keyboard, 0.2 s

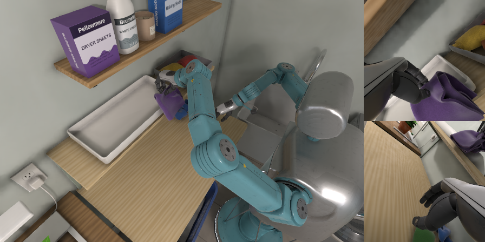R 215 774 694, -17 98 5, -96 -16 -24, 35, tips 15 22 124, 21 72 126, 4 72 126. L -52 530 633, -21 97 15, 78 26 -57, 2, tips 10 -40 123, 20 -56 125, 4 -59 126. Base. Camera 1787, 2 75 66, 100 -3 0

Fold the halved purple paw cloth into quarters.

L> a13 f3 w8 x2
